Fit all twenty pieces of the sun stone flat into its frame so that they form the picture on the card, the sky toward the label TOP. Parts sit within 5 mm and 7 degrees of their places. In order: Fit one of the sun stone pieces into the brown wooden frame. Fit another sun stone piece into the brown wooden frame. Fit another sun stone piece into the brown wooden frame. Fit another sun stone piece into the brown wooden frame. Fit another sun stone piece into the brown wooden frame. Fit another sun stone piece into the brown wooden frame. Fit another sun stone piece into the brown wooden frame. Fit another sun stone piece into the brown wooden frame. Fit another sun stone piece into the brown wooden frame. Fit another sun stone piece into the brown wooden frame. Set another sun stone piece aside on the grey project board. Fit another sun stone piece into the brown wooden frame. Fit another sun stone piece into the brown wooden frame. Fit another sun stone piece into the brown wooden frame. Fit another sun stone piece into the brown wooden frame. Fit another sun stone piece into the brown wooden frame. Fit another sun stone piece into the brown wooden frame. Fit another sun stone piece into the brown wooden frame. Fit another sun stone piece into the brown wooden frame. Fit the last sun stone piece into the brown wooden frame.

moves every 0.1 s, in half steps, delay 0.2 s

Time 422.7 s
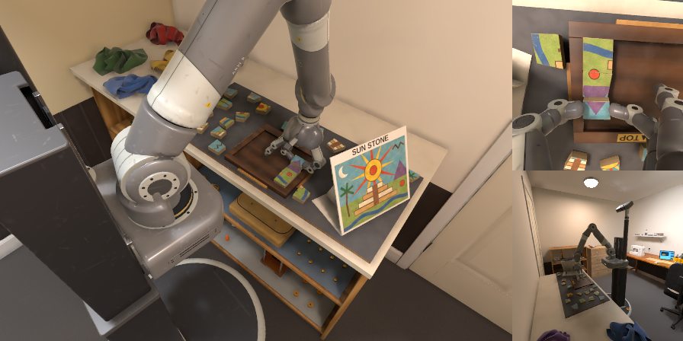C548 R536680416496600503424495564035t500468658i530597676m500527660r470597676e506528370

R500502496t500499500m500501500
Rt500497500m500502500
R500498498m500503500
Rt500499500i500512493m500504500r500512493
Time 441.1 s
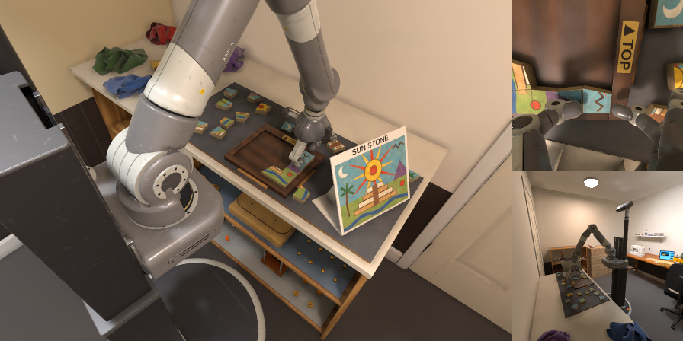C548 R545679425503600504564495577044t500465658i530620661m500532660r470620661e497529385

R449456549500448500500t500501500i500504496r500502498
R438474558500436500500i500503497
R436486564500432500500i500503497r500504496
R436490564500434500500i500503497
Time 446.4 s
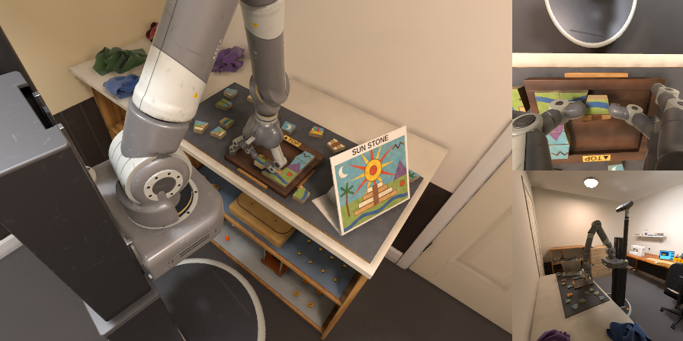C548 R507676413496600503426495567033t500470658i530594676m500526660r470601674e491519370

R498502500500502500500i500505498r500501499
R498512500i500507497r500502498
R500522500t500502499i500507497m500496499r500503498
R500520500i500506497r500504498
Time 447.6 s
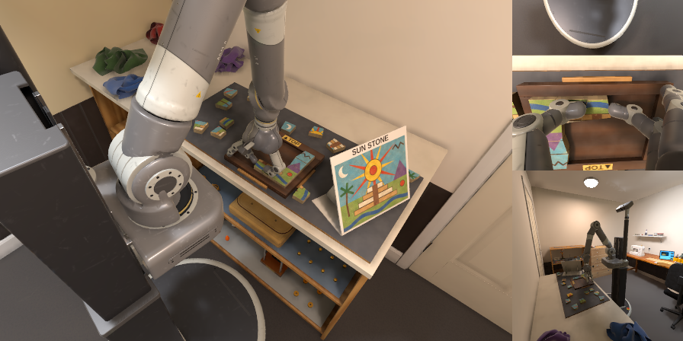C548 R507681412496600503427495568032t500471658i530606671m500526660r470605671e493521373

Ri500509494
hold
hold
R500492500r500501499
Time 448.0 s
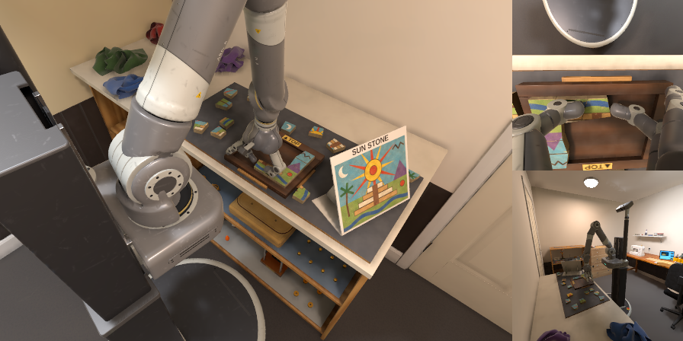C548 R507681413496600504427495568039t500468658i530613667m500530661r470615666e494521373

R498480504498500500500t500501501m500499500r500502498
R485460528t500501500i500505496r500505496
R468444559i500508494r500509492
R454454587500498500500i500508493r500508493
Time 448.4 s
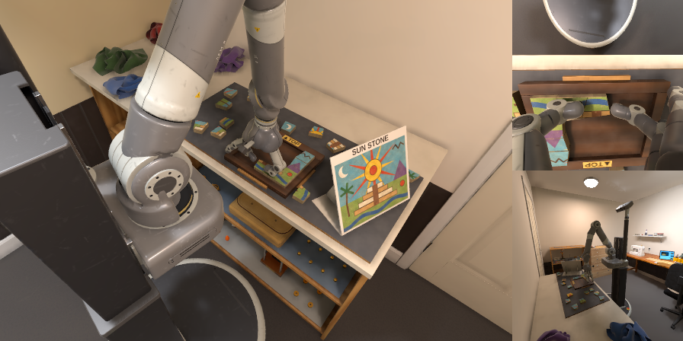C548 R506678414496600503427495568039t500467658i530614665m500530661r470614666e490519371

R445474606i500506495r500505496
R441488616r500506495
R439496616i500503498
R439500614
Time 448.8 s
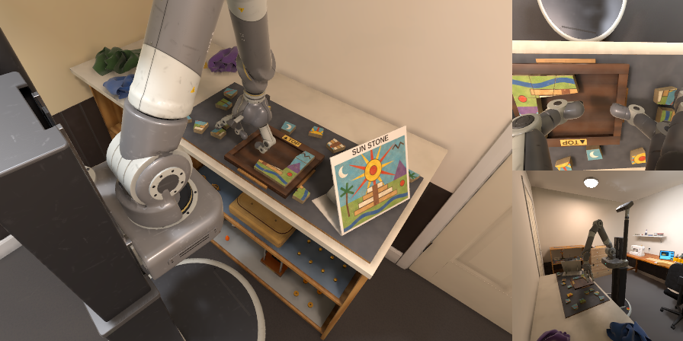C548 R497669431497600503426495567038t500468658i530622659m500529661r470618663e485518375

R441504612502498500500r500502498
R445512604
R451516591
R468520561r500503498
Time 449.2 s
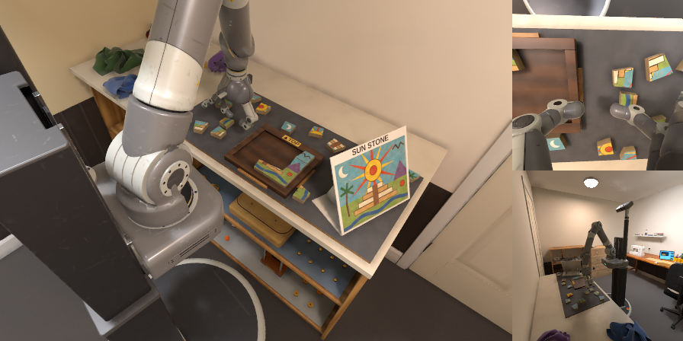C548 R484669457497600503426496567038t500468658i530625657m500529661r470624658e482525391

R483520534502498500500
R494512514r500502498
hold
hold
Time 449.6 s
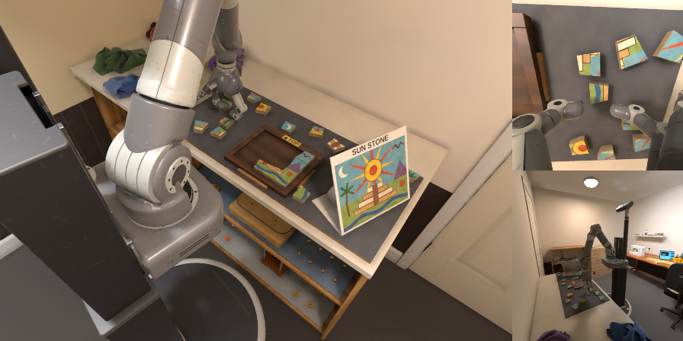C548 R476673472497600502425496566038t500468658i530625657m500529661r470624658e480533402

R502500498
R502506500
R502538500
R500566500t500503500m500498499
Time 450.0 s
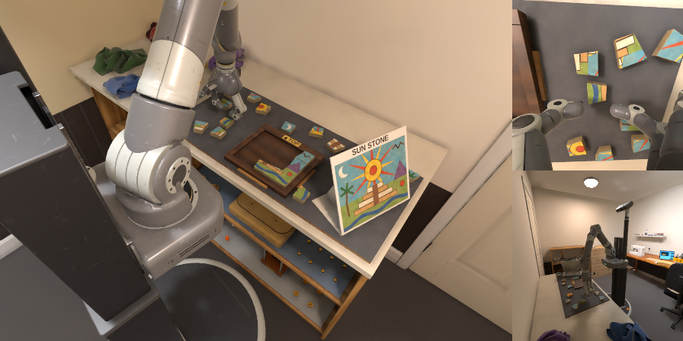C548 R476674472497600503425495566038t500468658i530625657m500529661r470625657e480533402

R500554500t500502500i500499501m500496499r500498502e499526528
R500522500t500503500i500499500m500496500r500499500e496510512
Rt500504500m500495500r500500499e498502502
Rt500504500i500501499m500495500r500501499
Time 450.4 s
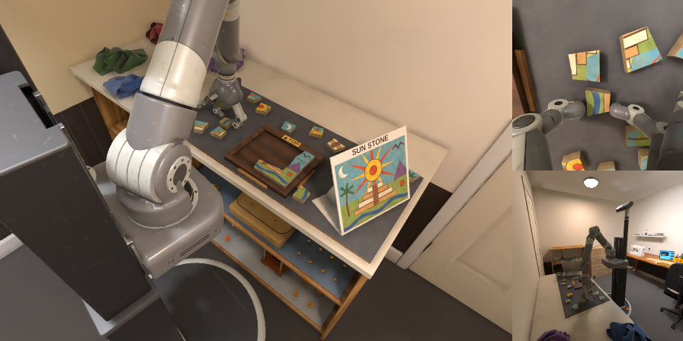C548 R476685472496600503425495566034t500470658i530624657m500527660r470624657e480539408

Rt500504500m500501500
Rt500500499i500504496m500498499
Rt500501498i500500499m500495497r500495505
Rt500501498i500495504m500493497r500493506
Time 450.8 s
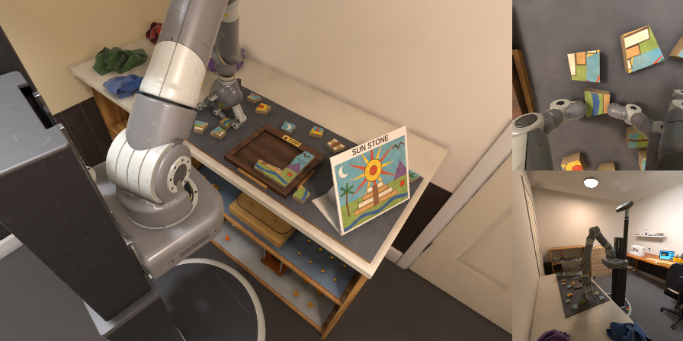C548 R476685472496600503425495566030t500472658i530621660m500525660r470625656e480538408

R500494500t500503499i500493506m500493498r500493506
R500486498i500494505r500492506
R500474498i500495503r500492506
R502462496500504500500t500504498i500496503r500492506
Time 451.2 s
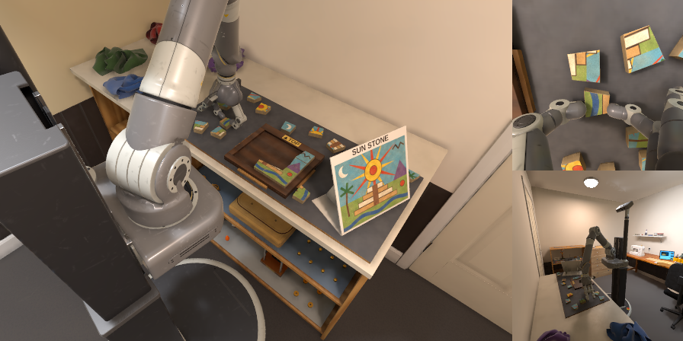C548 R476684472497600503425495566030t500471658i530614666m500524660r470619662e480538408

R513454472500524500500i500498501r500492505
R526454445500548502500i500501499r500492505
R534464429500562502500r500492505
R538480423498568500500i500497502r500492505
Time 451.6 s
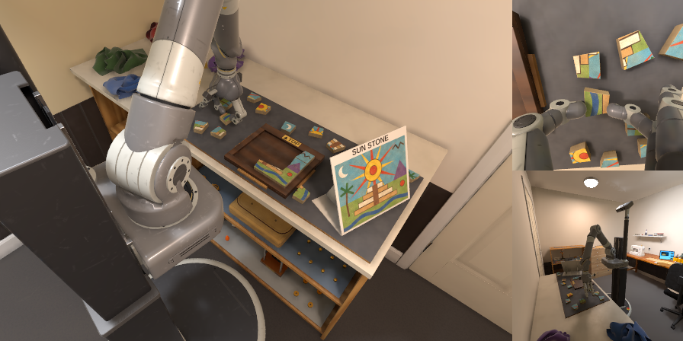C548 R478677470497600504431495572029t500471658i530608671m500524660r470610668e479533402

R536492421498570500500i500495503
R536496421498570500500
R536498421500570500500
R536502421500570500500
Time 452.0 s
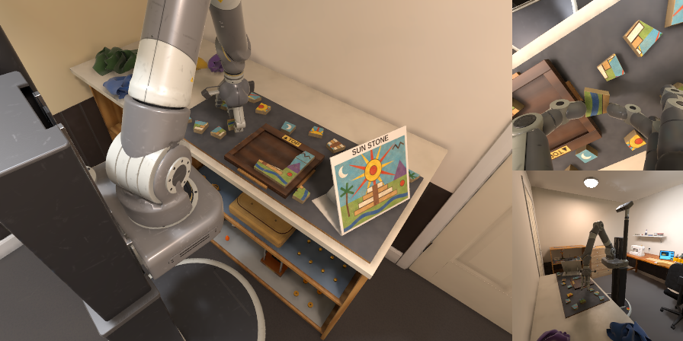C548 R485671453499600505476495597029t500471658i530606672m500524660r470601674e476523391

R536504421498568500500i500498501
R536506421498568500500
R534510427498562500500
R530514439498554500500
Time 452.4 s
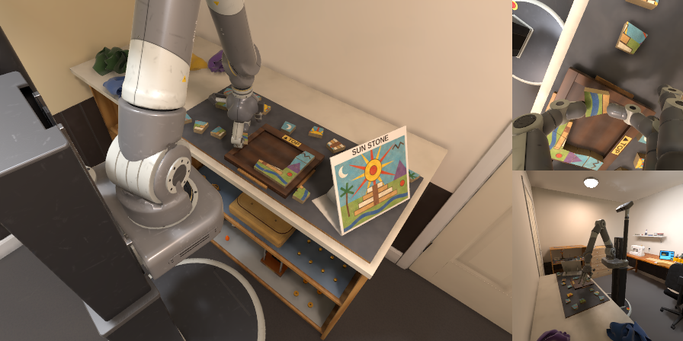C548 R493672435501600505530494595029t500471658i530603673m500524660r470599675e473518383

R521518459498538500500i500498501r500500499
R511520476498520500500
R504512488500508498500r500499500
R502504496500502498500i500498500r500496502
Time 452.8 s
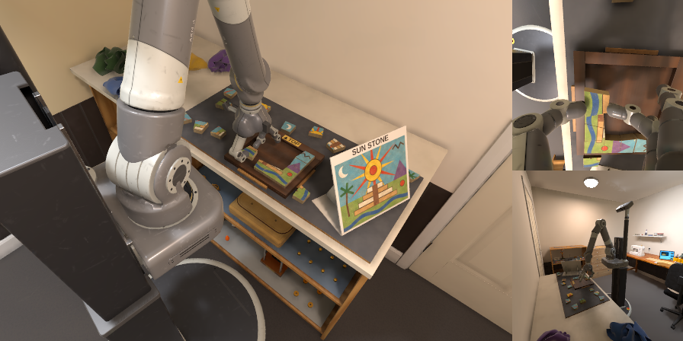C548 R500675421503600504566495575029t500471658i530601674m500524660r470599675e473517381

hold
Ri500498501
Ri500496502
R500498504
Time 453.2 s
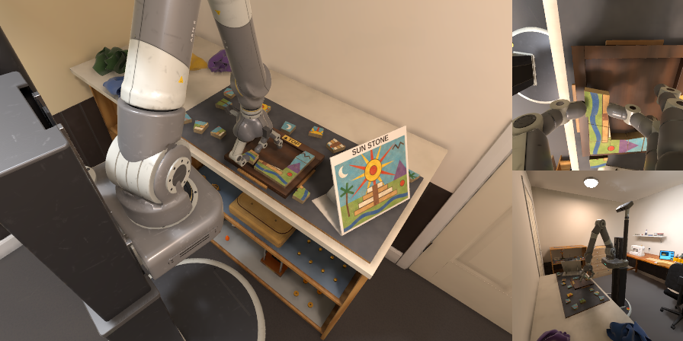C548 R500676420503600504569495572029t500471658i530598675m500524660r470596676e474518382

R502500506
R502512504
R500524500
R500524498
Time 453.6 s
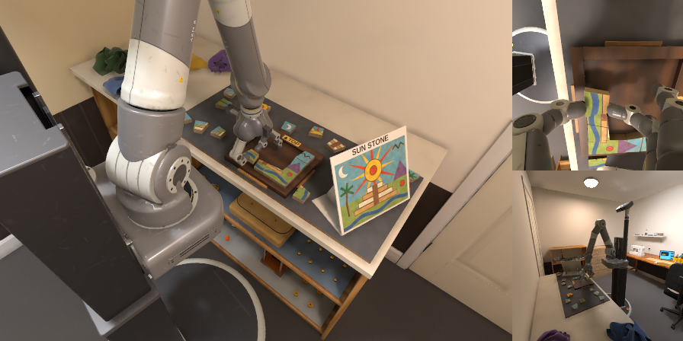C548 R500676420504600504569495573029t500471658i530595676m500524660r470595676e474518382

R500518498t500503499m500495498
R500508498t500501500m500498500
R500502496t500499500m500501500
Rt500498500m500502500
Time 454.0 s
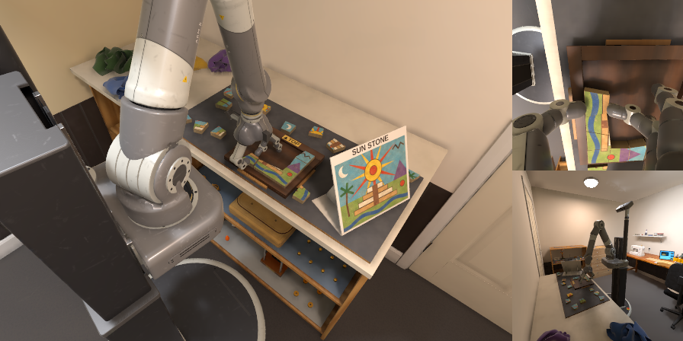C548 R501681420503600503569495573029t500471658i530595677m500524660r470595676e476521386

R500498498t500497500m500504500
Rt500498500i500510495m500504500r500510495
Ri500517491r500517491
Rt500501500i500519489r500521487
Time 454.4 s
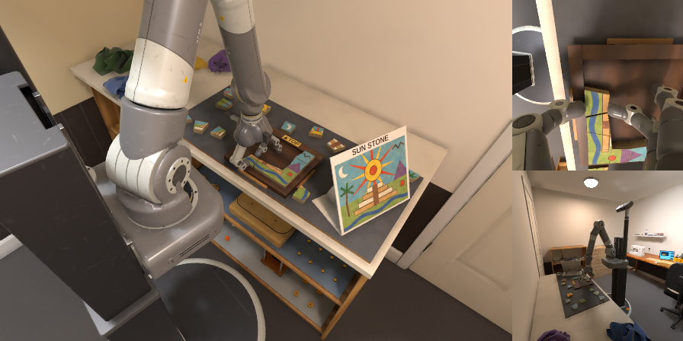C548 R500681420504600504569495573034t500469658i530595676m500526661r470595676e476521386

Ri500516489r500518487
R500498500i500513490r500513490
R500492500i500510492r500509493
R498482504t500498500i500507494m500502500
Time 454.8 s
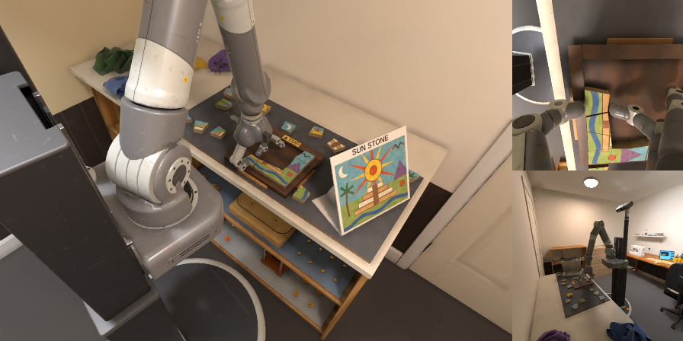C548 R500681420504600504569495573036t500469658i530614666m500528661r470615665e476521386

R483460520r500502498
R465442541500498500500
R444452564500494500500i500501499r500502498
R432474584500494500500r500503497
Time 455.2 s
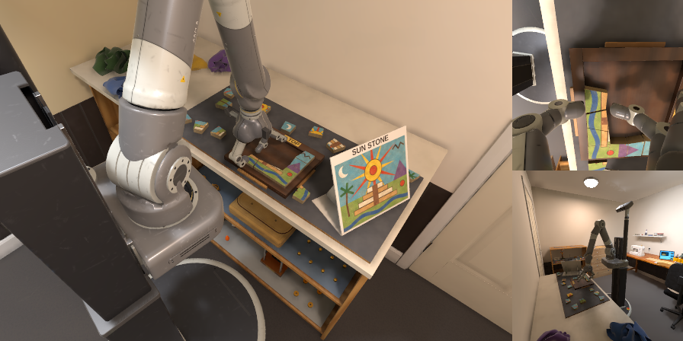C548 R499677422503600504569495573037t500469658i530623658m500530661r470623659e473518383

R425492592498494502500
R423500590498492502500
R430506582500492500500
R438512572502494500500
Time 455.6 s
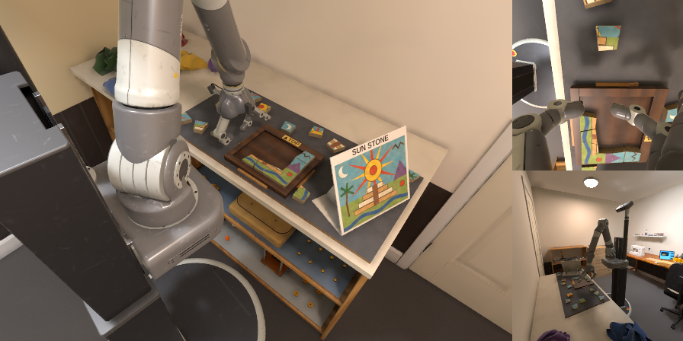C548 R485669439503600503565495575039t500468658i530624657m500530661r470622659e463518385

R459520549
R479522525
R492512510
hold
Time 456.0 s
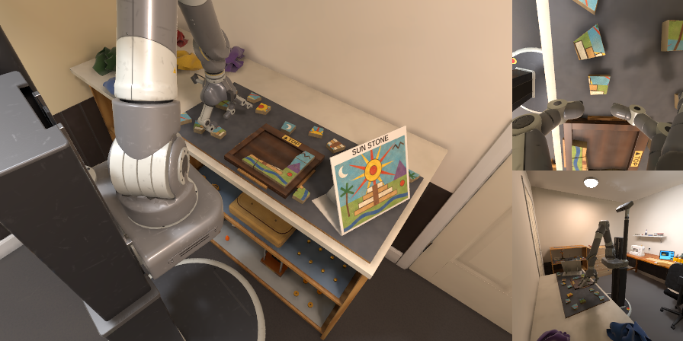C548 R472673455503600503562496578039t500468658i530624657m500530661r470622659e458524397

R500500498
hold
hold
hold
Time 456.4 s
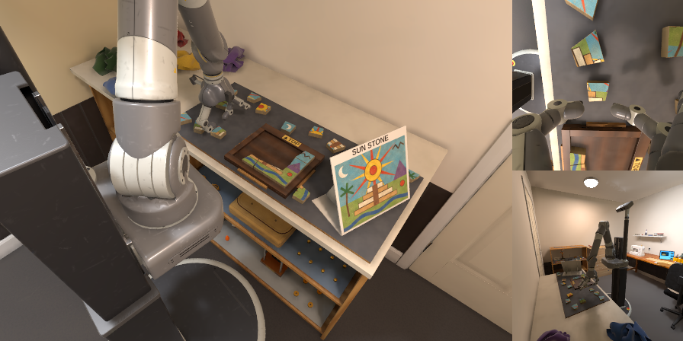C548 R471674456503600504562495578039t500468658i530624657m500530661r470622659e458524397

R500538500
R502570500500498500500t500501500m500499499r500502498
R502556502t500503499i500498502m500496498r500501499
R500522500t500504500i500501500m500496500r500503497
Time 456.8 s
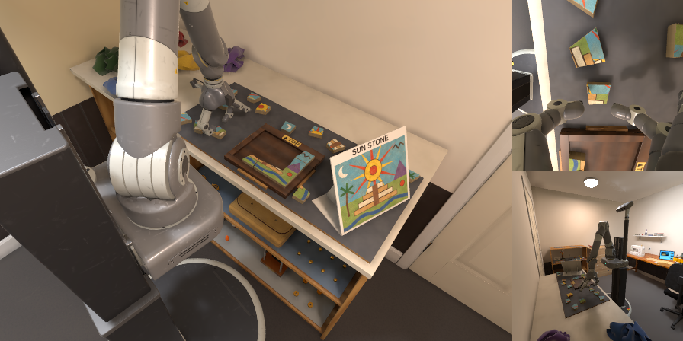C548 R471680456503600504562495578039t500468658i530624657m500530661r470622659e458526399

Rt500505500m500495500
Rm500496501
Rt500503500m500495500
Rt500499499i500499500m500498499r500503497
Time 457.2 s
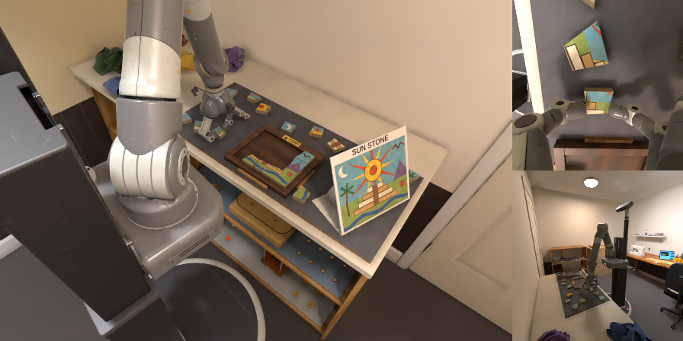C548 R471685456503600504561495579031t500471658i530625657m500526660r470621660e459530404

Rt500501498i500497502m500495497r500499500
Rt500502498i500493506m500494497r500495504
R502494500t500504498i500493506m500494497r500493506
R502486500i500494505m500494498r500494504
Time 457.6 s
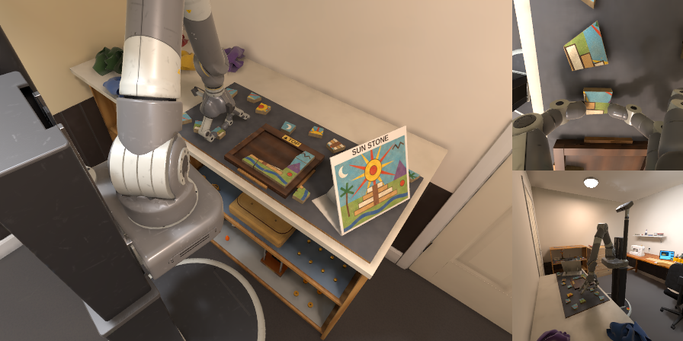C548 R471685456503600504561495579031t500470658i530619662m500525660r470618663e459530404

R500474500i500494504r500496503
R504462496500504500500r500496503
R527454477500524500500i500497502r500494504
R553452457500546500500r500497502
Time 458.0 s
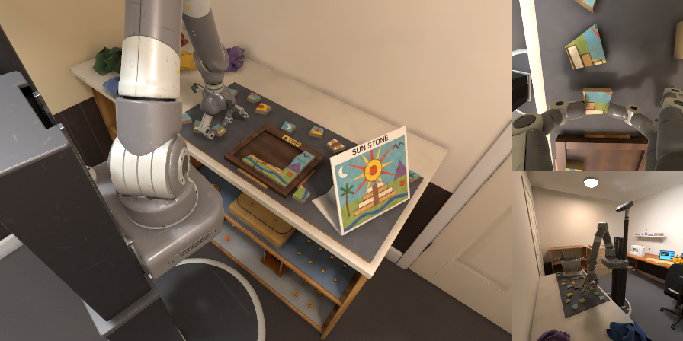C548 R472679456503600504562495578031t500470658i530607671m500525660r470611668e459527400

R570464446500560500500
R576480440498566500500r500499500
R580492440498568500500
R580496440500568500500
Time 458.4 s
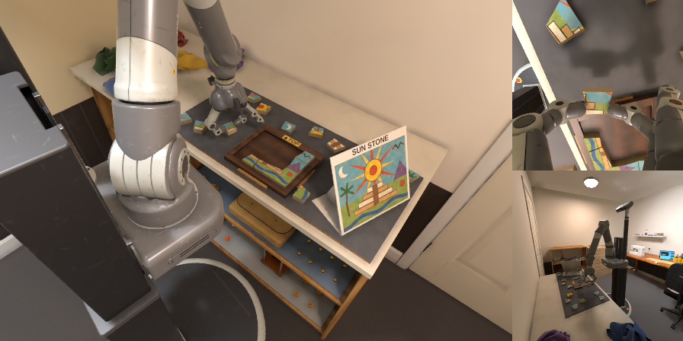C548 R483672446504600503586495550031t500470658i530605672m500525660r470607671e459522393

R580498438500568500500r500496502e510496494
R580500438498568500500r500494503e512500500
R578504440498568500500
R578508440500568500500r500495502
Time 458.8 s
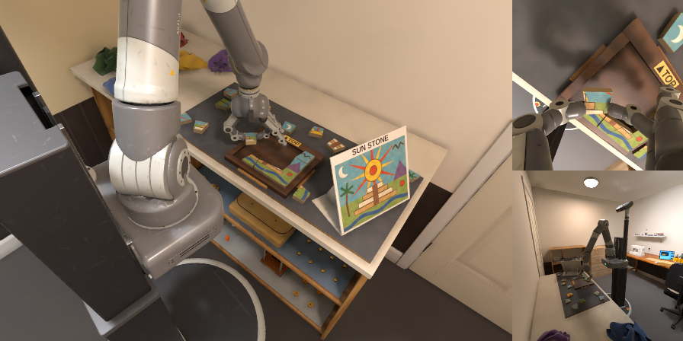C548 R501671432504600501600496499031t500470658i530605672m500525660r470604672e462520389

R572512444500562498500r500496502
R561516452498552498500r500496502
R543520467498536500500
R526520483500520500500
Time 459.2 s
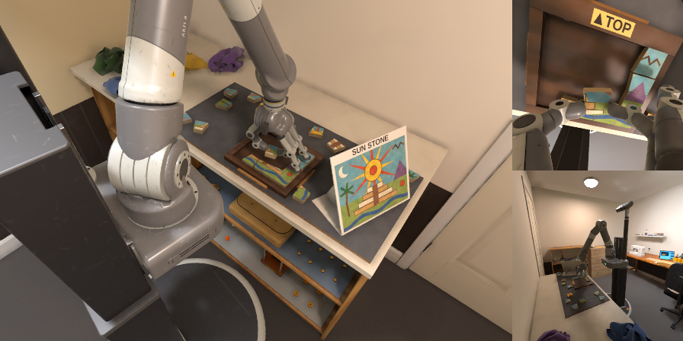C548 R517673419504600498587496451031t500470658i530605672m500525660r470597675e468521390

R510512492500508498500
R502502498
hold
hold
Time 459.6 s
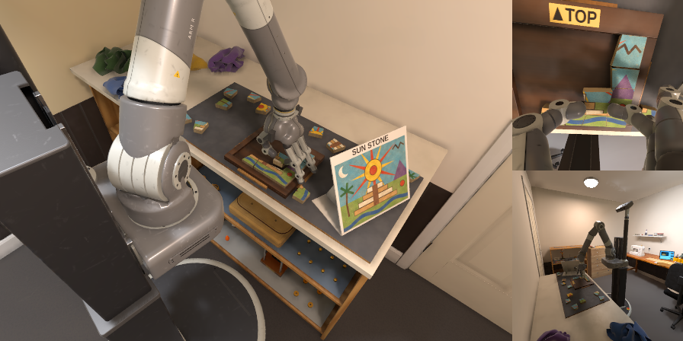C548 R522676415503600497579496439031t500470658i530605672m500525660r470596676e473524393

R502502498500502500500
R502504498
R502512500500502500500
R500520500
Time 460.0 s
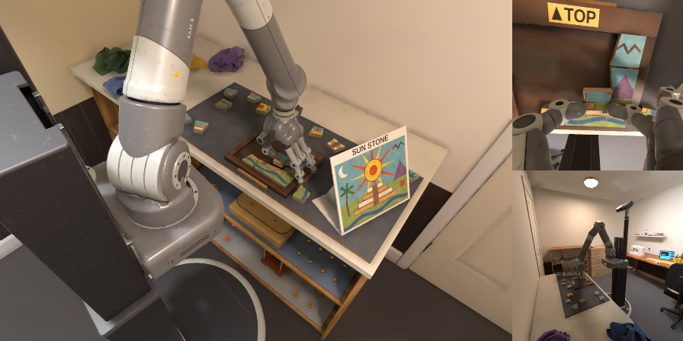C548 R523677415504600497579495439031t500470658i530605672m500525660r470596676e473524393

R500518500
R502512498t500503499i500502499m500495498r500499500
R500506494t500501500i500501500m500498500
R500502494t500499500m500501500r500501500
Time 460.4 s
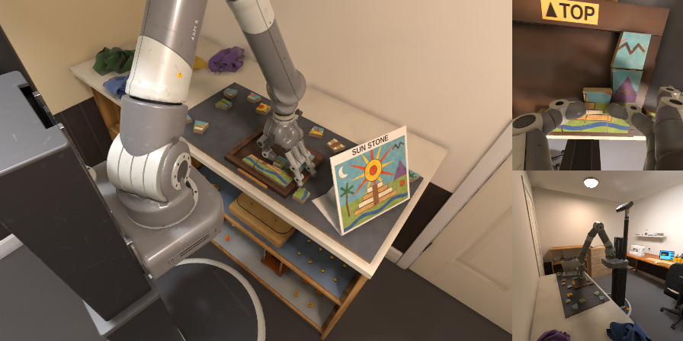C548 R523681415504600497578495438031t500470658i530605672m500525660r470595676e475526396

Rt500498500m500503500r500501500
Rt500497500
Rt500498500m500503500
hold
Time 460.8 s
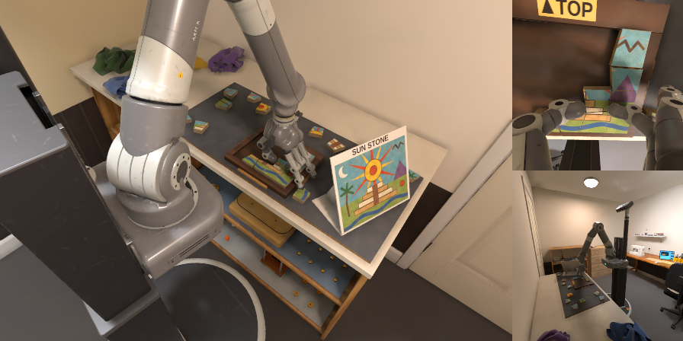C548 R523681414504600497578495438033t500470658i530605672m500526660r470596676e475526395

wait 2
R500492500
R504480502500496500500t500497500i500502499m500504500r500501499
R526460515500482500500t500496500i500508494r500515492
R549444529500464500500i500510493m500504500r500520488
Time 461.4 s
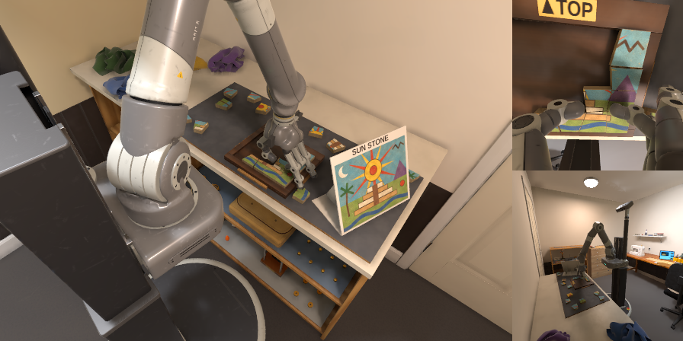C548 R523680414504600497578495438037t500468658i530605672m500528660r470596676e475526395

R573454544500446500500t500498500i500515489r500521486
R588476555500434500500r500515489
R594490559498430500500i500507494r500510492
R592496559500430500500i500505496r500506495
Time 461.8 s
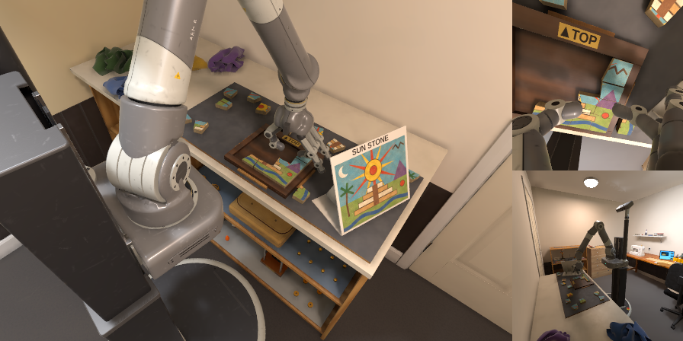C548 R533670420505600499592495461044t500465658i530615665m500533660r470614666e477524391

R592500559502430500500i500505496
R592504557502432500500i500505496
R586510554502438500500r500501499
R573514546502446500500
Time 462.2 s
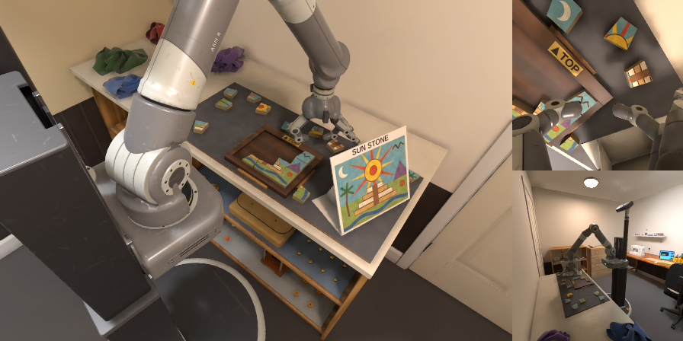C548 R554669433505600500599495515045t500465657i530622659m500533660r470624658e491531394

R551520531502462498500
R529522519502478498500
R510514508
hold
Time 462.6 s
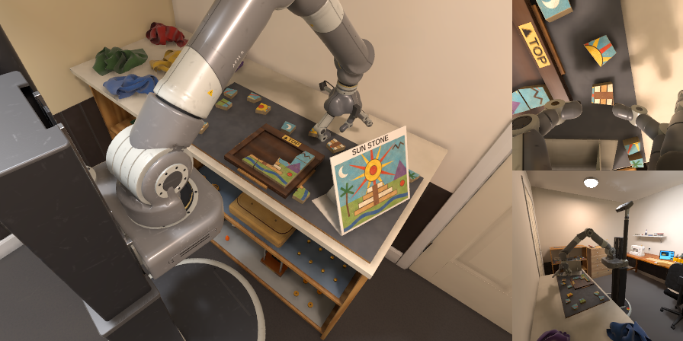C548 R570672443503600502584496553045t500465657i530624657m500533660r470624657e505542396

hold
hold
R500538500
R498570500500498500500t500502500m500497499
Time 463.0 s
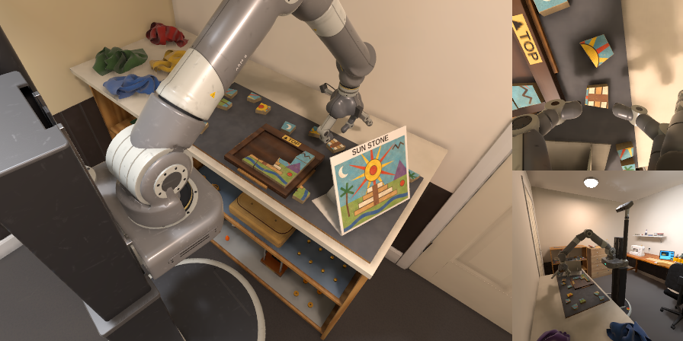C548 R572674444504600503582495557045t500465657i530624657m500533660r470624657e506544396

R500556500t500500501i500499501r500499501
R500520500t500503499i500495504m500493498r500494505
R498502498t500506500i500500499m500495500r500500499
Ri500501499m500496501r500501499
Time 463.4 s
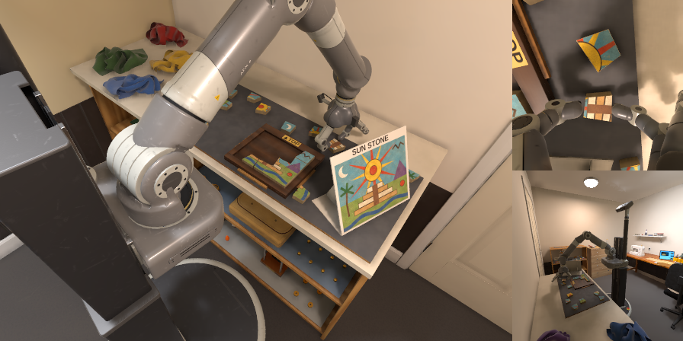C548 R572684444503600502582496557042t500465658i530624657m500531660r470624657e509549398

Rt500500501m500501501r500504497
Rt500501499i500500501m500497498r500501500
Rt500502499i500493506m500493497r500493506
Rt500503498m500494497
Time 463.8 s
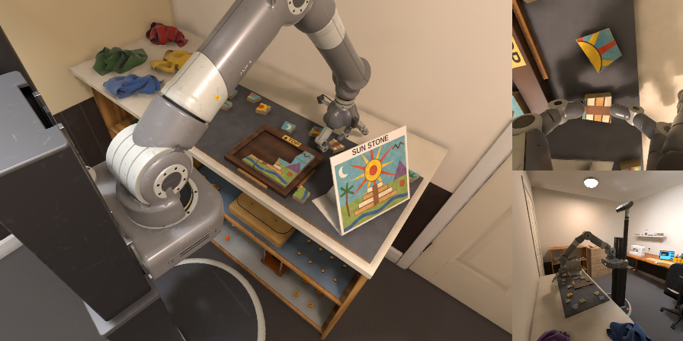C548 R571684444504600503582495557037t500468658i530625657m500529661r470625657e510549398

R500494500t500504499i500489508m500494498r500493506
R500488500i500493505r500492506
R500474500i500496503r500492506
R496464498500506500500r500492506
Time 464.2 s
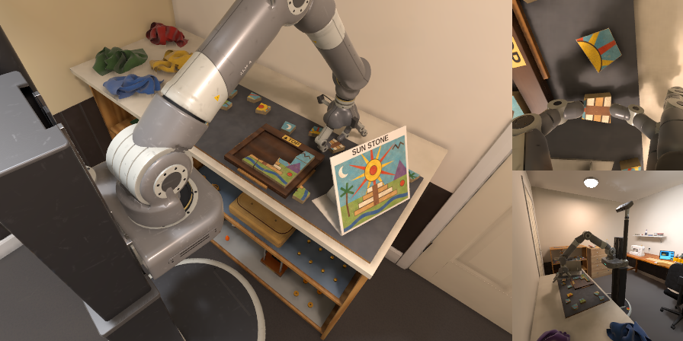C548 R571684444504600503582495557037t500468658i530613667m500528660r470618663e509549398

R478456491500532500500i500502499r500492505
R460456485500558500500
R449468481500572500500t500504498r500497502
R447482478498580500500r500496502
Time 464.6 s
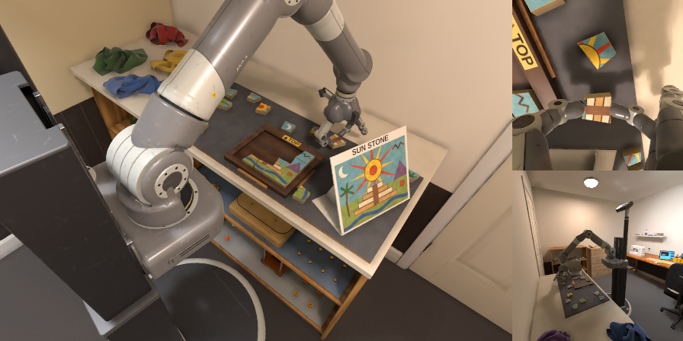C548 R570677443504600503588495548037t500468658i530608670m500528660r470609669e505544397

R447490476498582500500
R445494478500580502500
R445494478500580502500i500499500r500497501
R447496476498580500500r500496502
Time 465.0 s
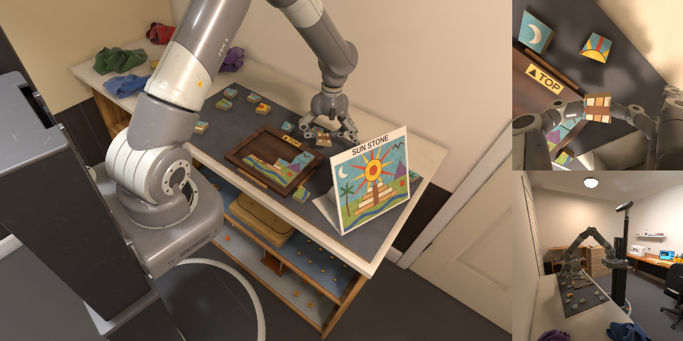C548 R556672438505600500598495482037t500468658i530609670m500528660r470602673e489535400

R445498476498580500500i500498501r500496502
R445500478498580502500i500495503r500496502
R447500478498580502500i500494504
R447502476500582500500
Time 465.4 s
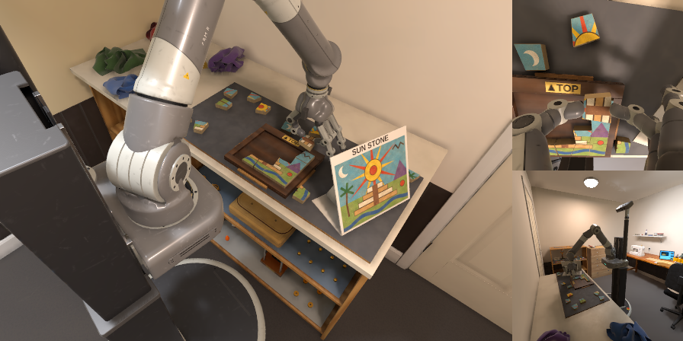C548 R544671433503600497569495427037t500468658i530607671m500528660r470598675e477533403

R445502476500580500500e444500514
R445504476498580500500i500500499r500498500e444502514
R447506478498580500500e448502511
R449508477498578500500
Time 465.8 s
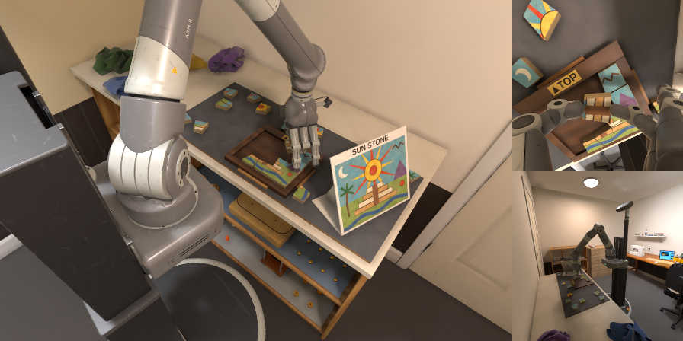C548 R533671428501600496520496402037t500468658i530602674m500528660r470596676e468532405

R451510479500574502500i500496502
R456514483500564502500i500494503
R470518485498544500500
R482518491498526500500
